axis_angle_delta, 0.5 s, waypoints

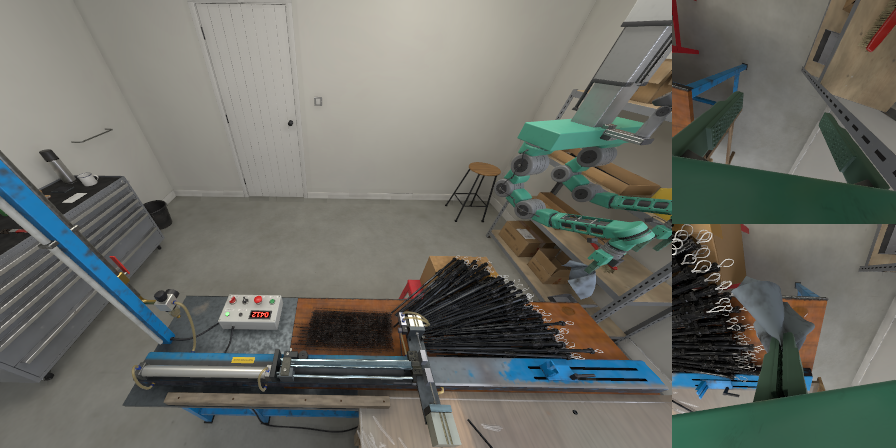R 480 -221 971, 0 0 -100, -3 100 0, 2. L 440 240 974, 0 0 -100, 20 98 0, 104. Base. Camera 818 -1494 1782, -74 20 -64, 25 97 1

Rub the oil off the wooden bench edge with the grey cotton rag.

right position: 0.0 -0.1 0.0; rotation: -0.21 -0.19 0.96 0.1; gripper: 0.0
left position: 0.0 -0.1 0.0
base: 1.1 3.1 0.1
